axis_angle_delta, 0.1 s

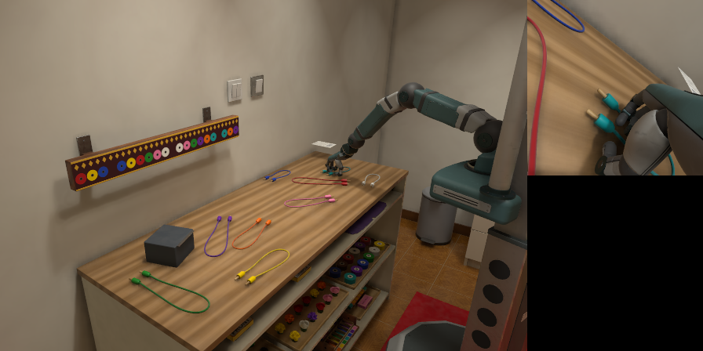R 769 -9 797, 1 0 -100, 100 -3 1, 16, tips 17 25 107, 17 69 108, 6 43 74. Base. Camera -524 1283 1506, 77 -52 -37, -56 -83 0

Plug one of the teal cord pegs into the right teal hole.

position: 0.0 1.0 0.0; rotation: 0.00 0.00 1.00 1.0; gripper: 1.6; thumb: 0.0 0.0 0.0; index: 0.0 0.0 0.0; middle: 0.0 0.0 -0.1
